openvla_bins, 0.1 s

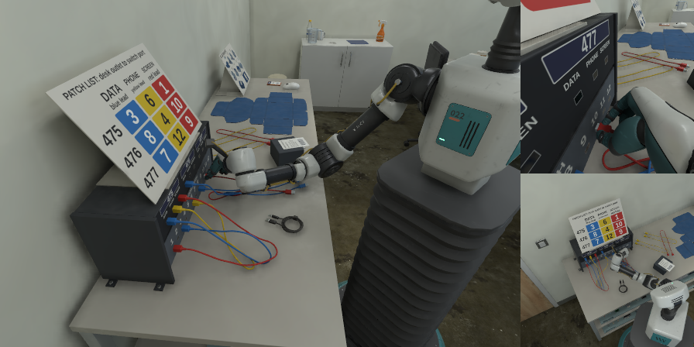R -181 4 1020, -63 59 50, 6 -61 79, 1, tips 17 36 124, 16 58 125, 7 45 63, -10 43 56, -22 42 51. Base. Camera 683, 0 -81 -58

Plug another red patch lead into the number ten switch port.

126 129 128 128 129 129 0 128 128 128 128 128 128 128 128 128 128 128 128 128 128 128 128 128 128
